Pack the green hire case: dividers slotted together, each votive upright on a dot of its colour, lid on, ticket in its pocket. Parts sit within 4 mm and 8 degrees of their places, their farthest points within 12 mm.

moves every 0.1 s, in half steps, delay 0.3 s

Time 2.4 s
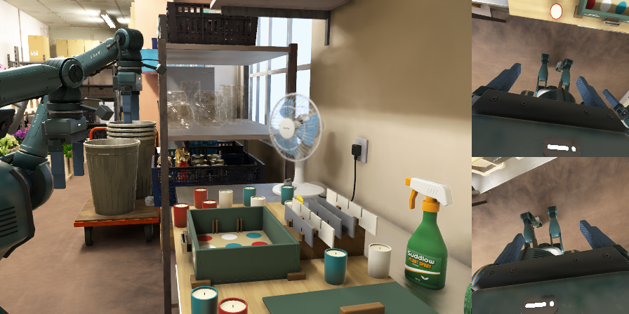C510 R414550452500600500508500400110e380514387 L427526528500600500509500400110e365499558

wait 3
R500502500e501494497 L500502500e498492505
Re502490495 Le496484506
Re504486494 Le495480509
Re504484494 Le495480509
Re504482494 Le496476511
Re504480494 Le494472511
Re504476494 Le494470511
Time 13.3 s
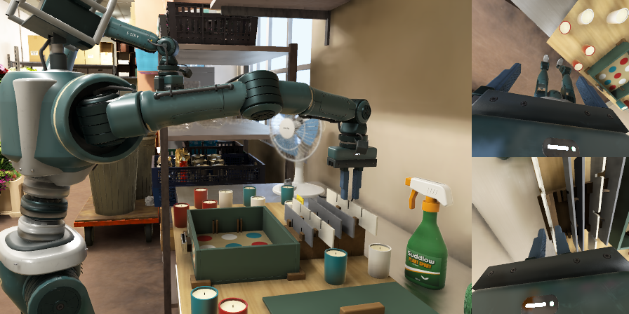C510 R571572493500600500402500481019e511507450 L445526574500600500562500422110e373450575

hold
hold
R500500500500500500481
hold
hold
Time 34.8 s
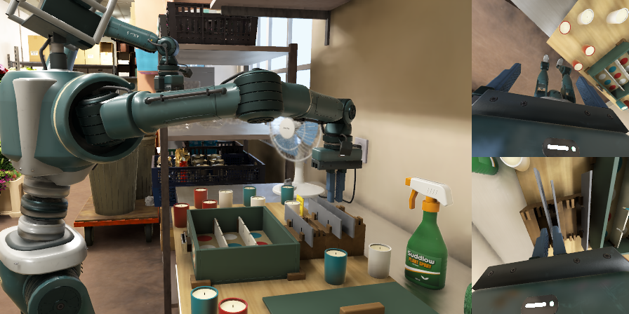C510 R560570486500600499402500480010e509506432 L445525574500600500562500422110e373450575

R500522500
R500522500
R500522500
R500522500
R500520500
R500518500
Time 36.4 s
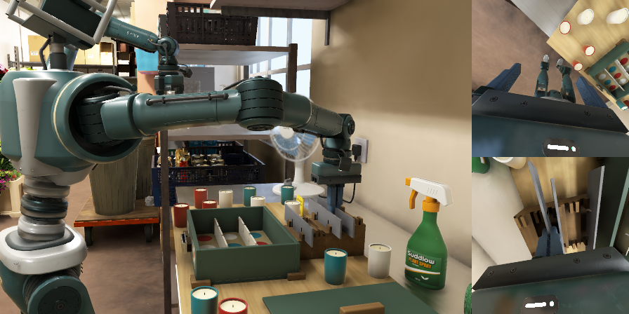C510 R560579486500600499402500480003e510509432 L445525574500600500562500422110e373450575

R500446500
R496432500500496500500
R477438504500484500500
R459456506500470500500
R449480508500464500500
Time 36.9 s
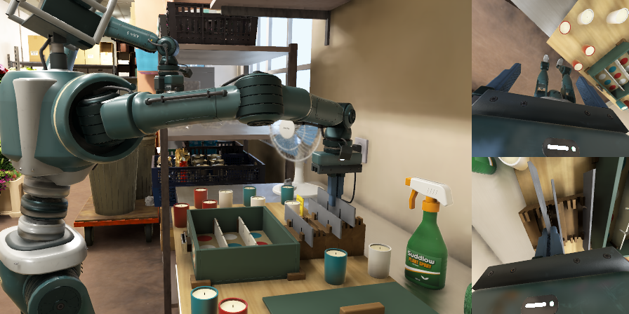C510 R560568486500600499402500479003e509506431 L445525574500600500562500422110e373450575

R446496507500462500500e494494477
R444506508498462501500e493494479
R444508508501462502500
R444510508501462502500
R444508508500460500500
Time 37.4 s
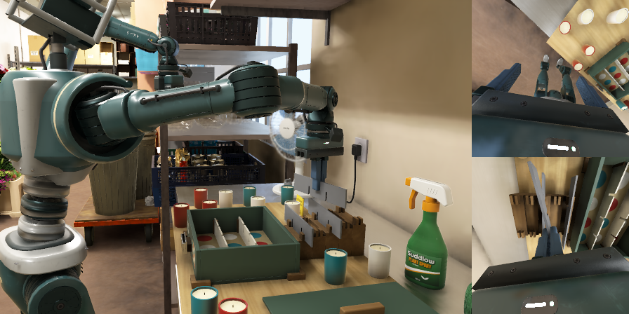C510 R549563488501600499412501453003e507503426 L445525574500600500562500422110e373450575

R444508508498460501500
R444508508498462501500
R444508508501462502500
R444508508501462502500
R443508506500462500500
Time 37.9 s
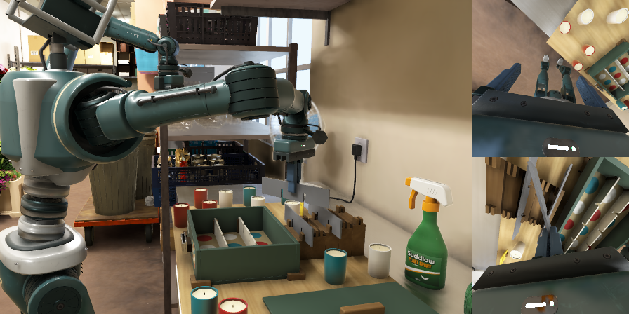C510 R533565490501600499437500422003e506504421 L445525574500600500562500422110e373450575

R443510506500462500500
R446510507500462500500e498496496
R446508507499462503500e500492504
R444508508499462503500
R444508508500460500500
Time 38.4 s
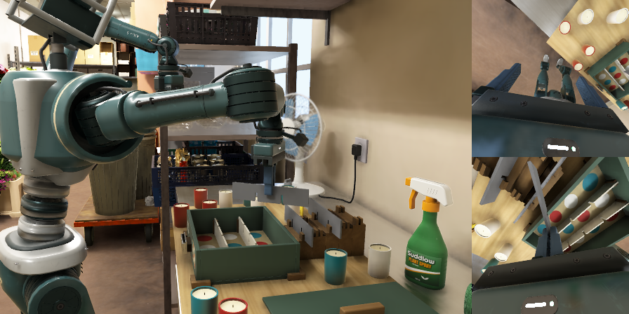C510 R520567493501600500464500407003e505505419 L445525574500600500562500422110e373450575

R446510507500460500500
R446510507500464500500
R453510508500468500500
R461508507500472500500
R473510504501480502500
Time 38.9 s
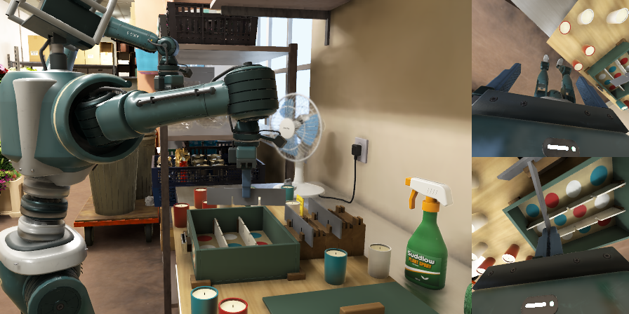C510 R504570495501600499502499400003e506504421 L445525574500600500562500422110e373450575

R483512501501488502500
R492514502
R496516502
R500516500
R502514499
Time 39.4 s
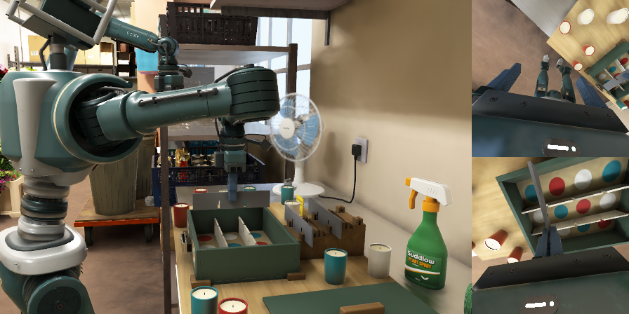C510 R497573496500600500518500402003e507505423 L445525574500600500562500422110e373450575

R500508500
R500504500
hold
hold
hold
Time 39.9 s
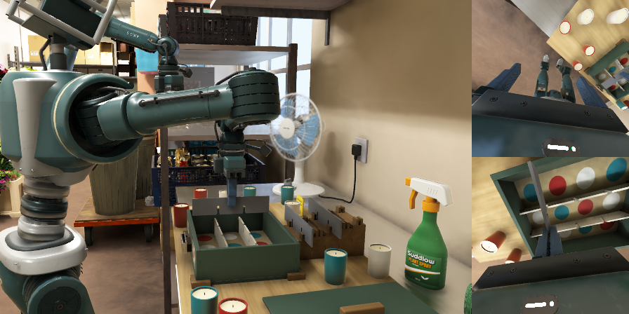C510 R497576496501600500518500402003e507506424 L445525574500600500562500422110e373450575

hold
R503506501
R503510501
R500512500
R500512500
R500512500
R500512500
R500512500
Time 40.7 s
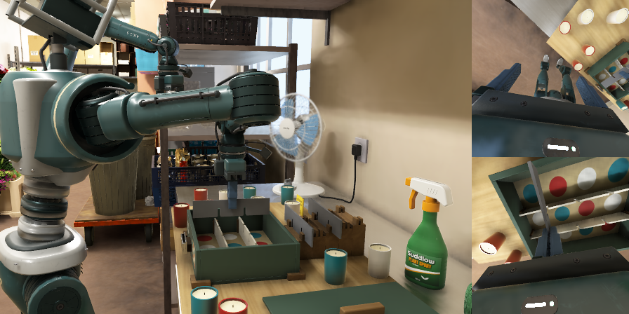C510 R498578497501600500518500402003e507507424 L445525574500600500562500422110e373450575

R500512500
R500510500
R500510500e501498502
R500512500e501496506
R500512500
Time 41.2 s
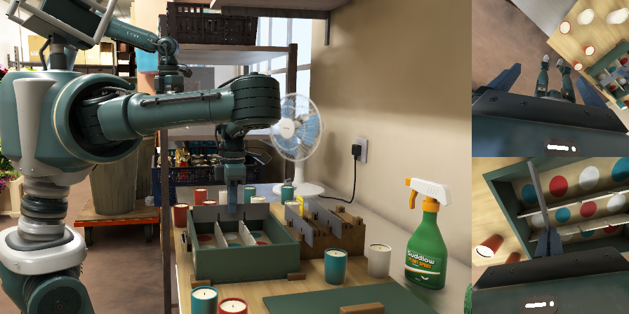C510 R498581497501600500518500402003e507508424 L445525574500600500562500422110e373450575

R500510500
R500510500
R500510500
R500512500
R500514500
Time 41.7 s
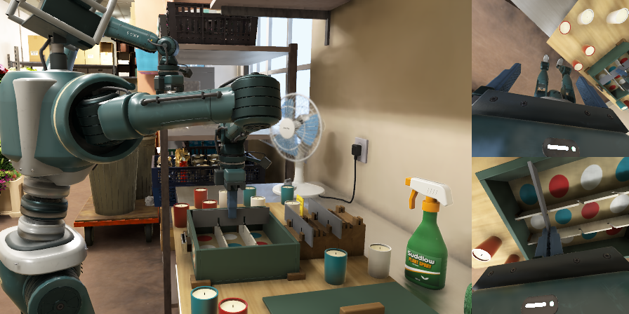C510 R498584497501600500518500402003e508508425 L445525574500600500562500422110e373450575

R500516500
R502498499
hold
hold
hold
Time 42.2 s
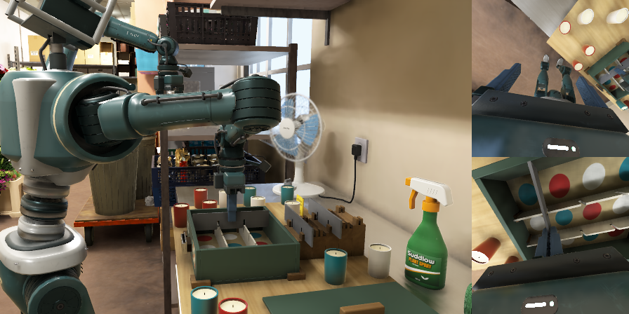C510 R498586497501600500518500402003e508509425 L445525574500600500562500422110e373450575

hold
hold
R500496500
R500492500
R500490500
R500492500
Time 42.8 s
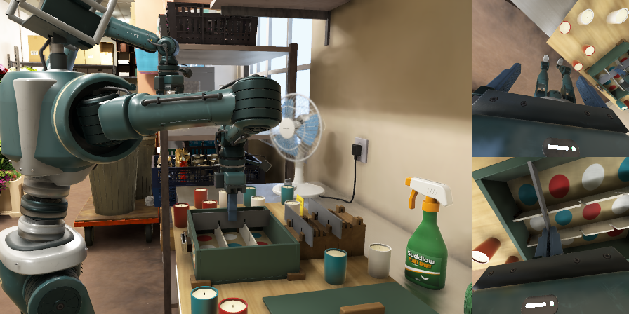C510 R498585496501600500518500402003e508509425 L445525574500600500562500422110e373450575

hold
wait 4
R500502500
R500506500499500498500
R500510500
R500510500
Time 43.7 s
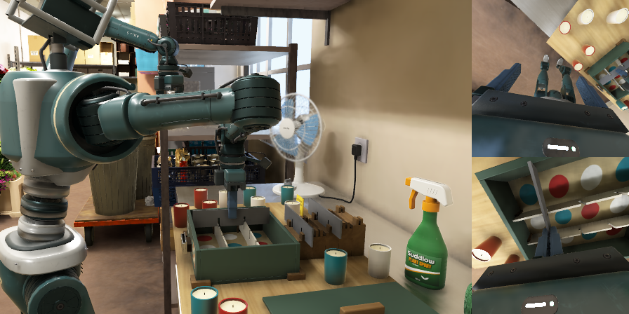C510 R498584496501600500518500402003e508508425 L445525574500600500562500422110e373450575

R500510500
R500510500502500499500
R500512500
R500514500
R500500500
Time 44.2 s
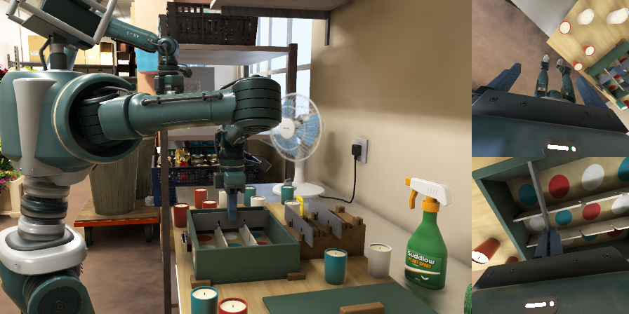C510 R498586496501600499518499402003e508509426 L445525574500600500562500422110e373450575

R500496500
hold
hold
hold
hold
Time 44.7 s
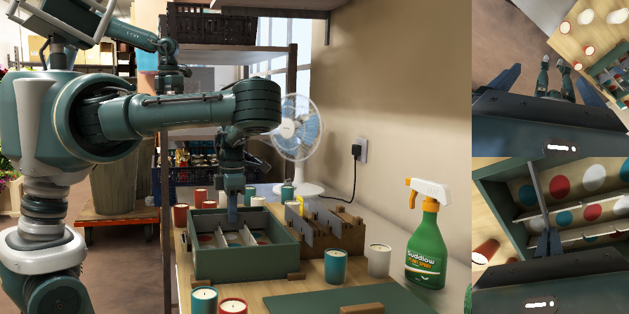C510 R498587497502600500518500402003e508510425 L445526574500600500562500422110e373450575

R500496500
R500492500
R500490500
R500492500
hold
R500498500
hold
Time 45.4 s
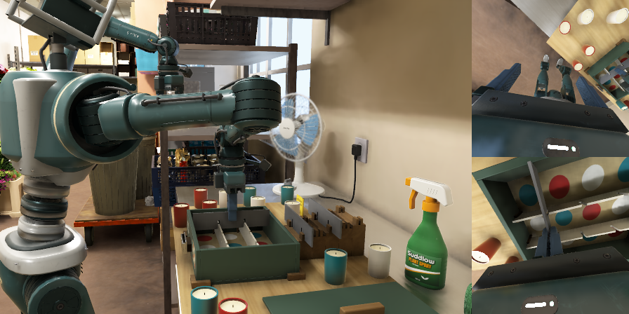C510 R498585497502600500518500402003e508509425 L445525574500600500562500422110e373450575

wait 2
R500502500
R500506500
R498510501
R498512501
R500512500
R500512500
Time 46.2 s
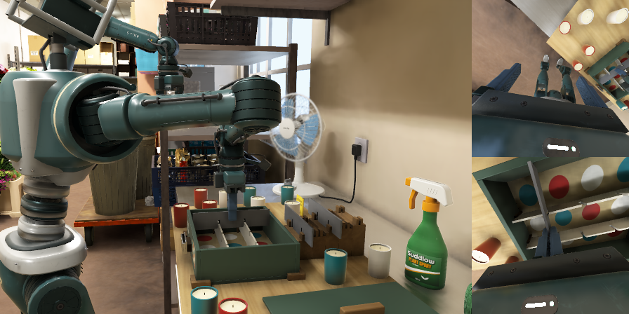C510 R498586496502600500518500402003e508510425 L445525574500600500562500422110e373450575

R500512500
R500500500
hold
hold
hold
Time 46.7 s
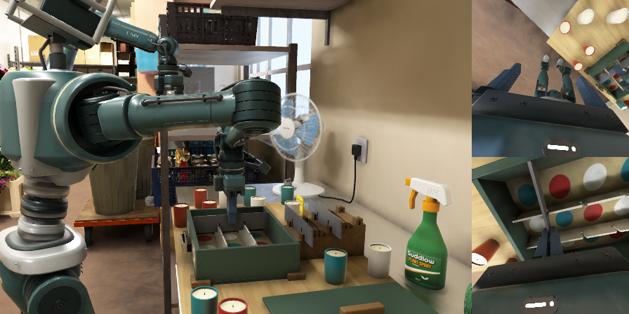C510 R498587497502600500518500402003e508510426 L445525574500600500562500422110e373450575

hold
hold
R500496500
R500492500
R500490500
R500492500
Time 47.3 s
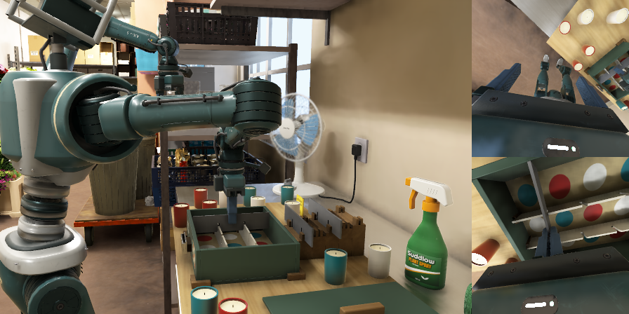C510 R498587497502600500518500402003e508510425 L445525574500600500562500422110e373450575

hold
R500498500
hold
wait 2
R500502500
R502506499498500501500
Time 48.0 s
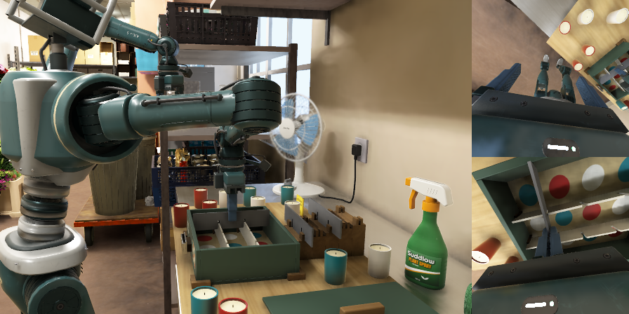C510 R498585497502600500518500402003e508510425 L445525574500600500562500422110e373450575

R502510499499500503500
R500510500
R499510498
R500510500
R500512500
R500500500500500500500
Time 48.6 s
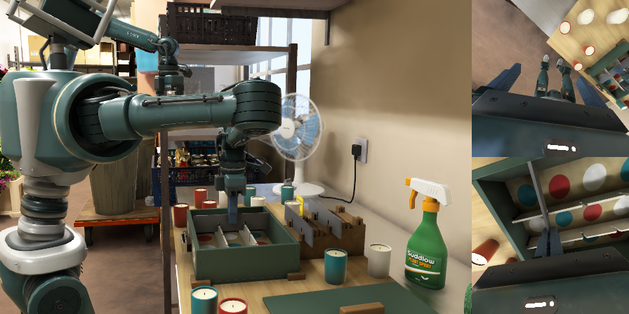C510 R498587496500600500518500402003e508510425 L445525574500600500562500422110e373450575

hold
hold
hold
hold
hold
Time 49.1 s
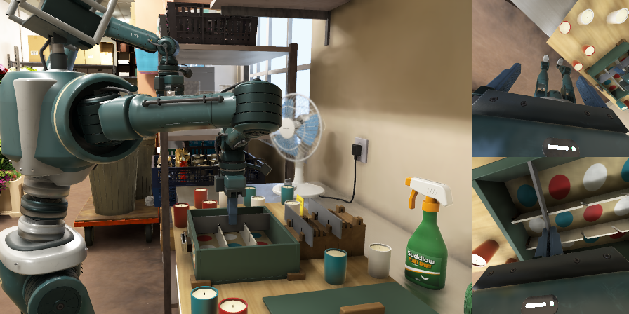C510 R498588496501600500518500402003e508511425 L445526574500600500562500422110e373450575

hold
R500496500
R500492500
R500492500
R500492500
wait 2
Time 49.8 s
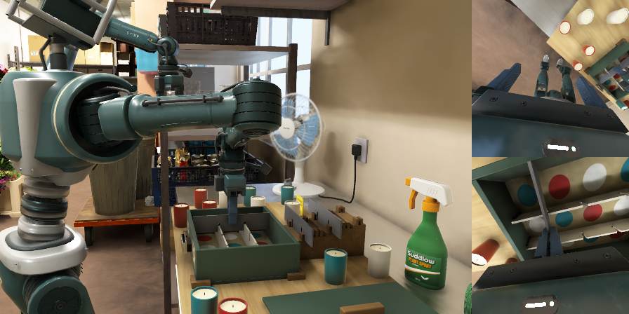C510 R498587496501600500518500402003e508510425 L445525574500600500562500422110e373450575

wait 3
R500502500
R499506498
R497510499
R498510501
R498510501
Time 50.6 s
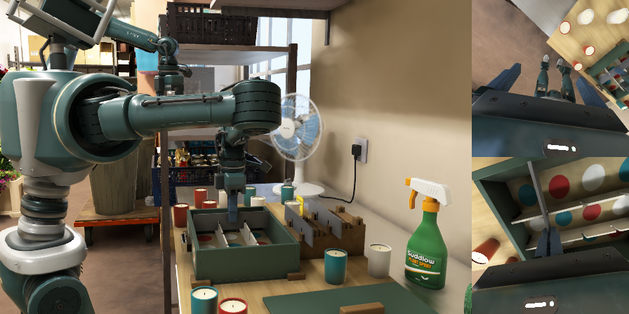C510 R498586496501600500518500402003e508510425 L445525574500600500562500422110e373450575

R500510500
R499514498
R499518498
R500520500
R500520500
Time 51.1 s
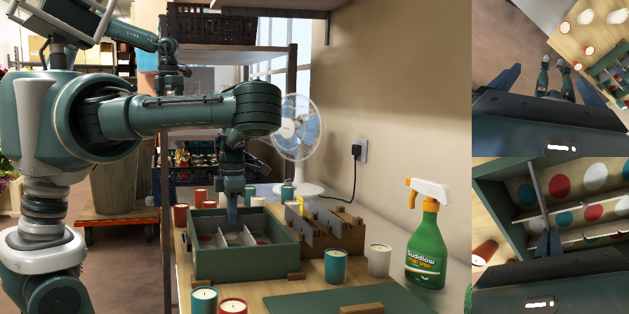C510 R498588496501600500518500402003e508511426 L445525574500600500562500422110e373450575

R499518498
R499516498
R500516500
R500518500
R500520500
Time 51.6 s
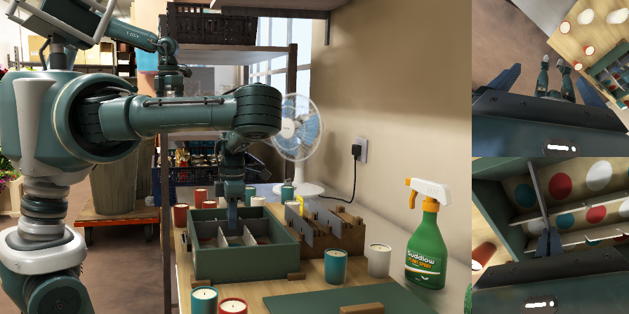C510 R498591496501600500518500402003e508512426 L445525574500600500562500422110e373450575

R502520499
R502518499
R499518498
R499518498
hold
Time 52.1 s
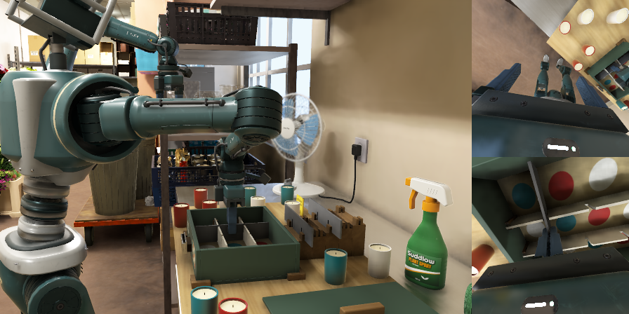C510 R498594496501600500518500402003e509514427 L445525574500600500562500422110e373450575

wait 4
R499512498
R499506498498500501516
R499504498
hold
hold
hold
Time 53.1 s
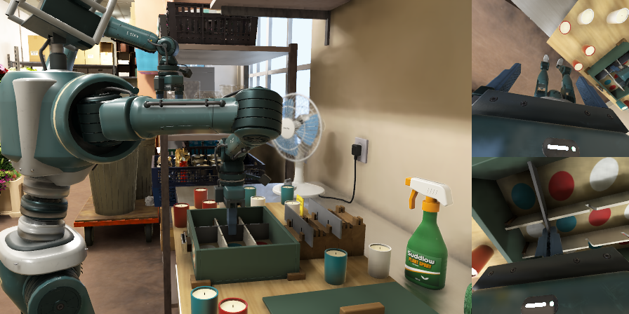C510 R498595496501600500518499402003e509514427 L445526574500600500562500422110e373450575

hold
hold
hold
R500498500
R502486499
R504472500
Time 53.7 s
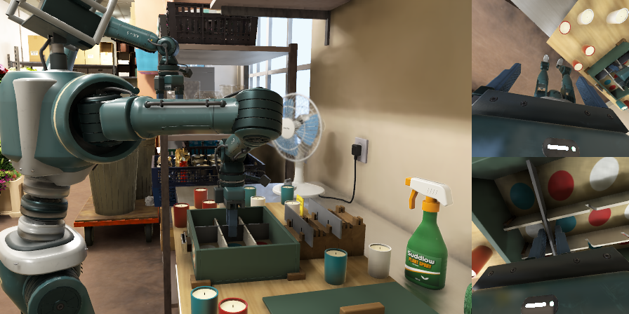C510 R498595496501600499518499402019e509514427 L445525574500600500562500422110e373450575

R513460499500510500500
R523456498500520500500
R536462497500530500500e494482487
R545472497500534500500
R548480495500538500500
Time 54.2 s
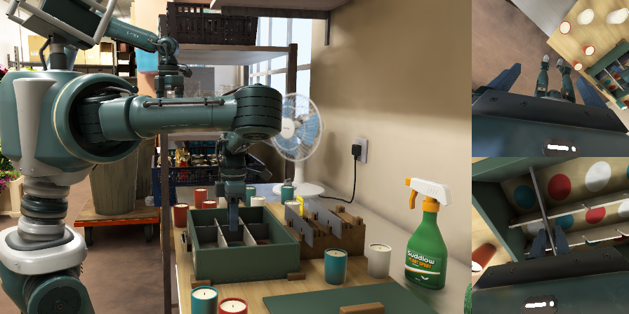C510 R499590496501600499516499401019e508512425 L445525574500600500562500422110e373450575

R550482495500538500500
R550484495500538500500
R551484496500540500500
R549486497500540500500
R549484497499538498500
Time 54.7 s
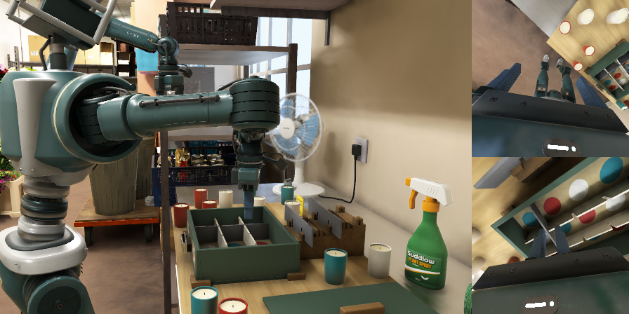C510 R511582494500600500482500402019e507510422 L445525574500600500562500422110e373450575

R548484495499538498500
R549484497500538500500
R548486495500538500500e501490506
R548486495500538500500
R551484496500538500500
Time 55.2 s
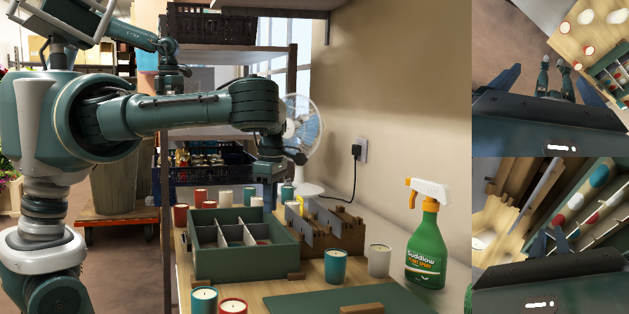C510 R524578493500600499448500415019e507509422 L445525574500600500562500422110e373450575

R551484496500538500500
R549486497499538498500
R548486495499540498500
R548484495500540500500
R548484495500538500500
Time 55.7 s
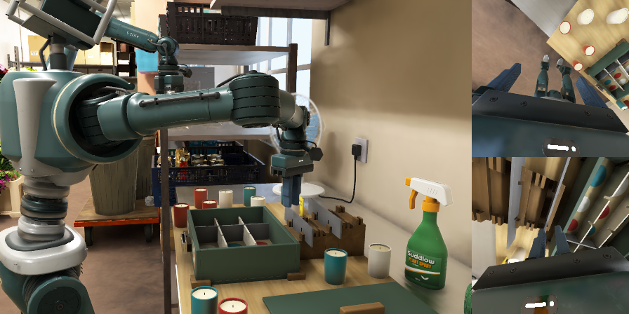C510 R537574492500600500422499438019e507507425 L445525574500600500562500422110e373450575

R547486496499536498500
R544488495499534498500
R536492497500528500500
R527498496500520500500
R516510497500512500500
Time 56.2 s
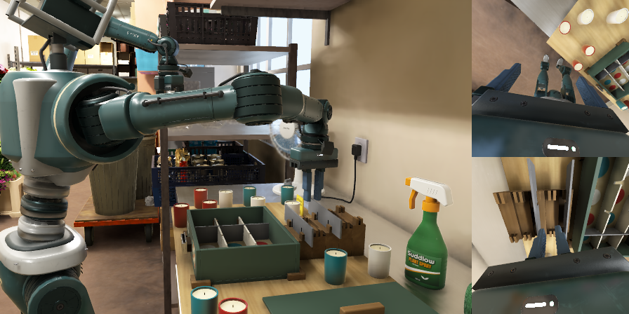C510 R550570490500600499405500469019e509507429 L445525574500600500562500422110e373450575

R506518499
hold
R500504500
R500500500
hold
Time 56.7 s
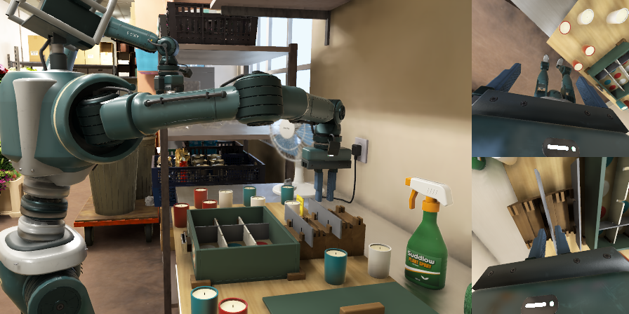C510 R555571489499600499402499482019e509507431 L445525574500600500562500422110e373450575

hold
R500510500
R500520500
R500530500
R501534502
R500532500e502506505
R500526500e502504504
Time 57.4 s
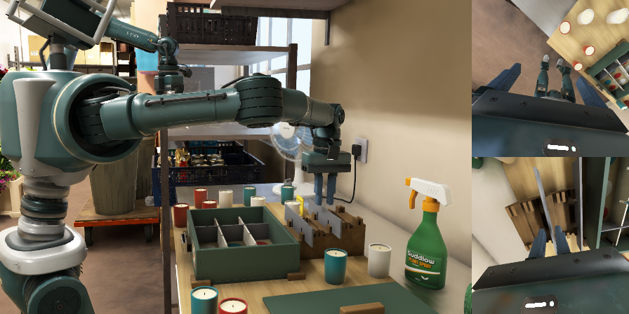C510 R555574489500600499402499481019e509508431 L445525574500600500562500422110e373450575

R500514500501500497500
hold
hold
R500498500500500500481
hold
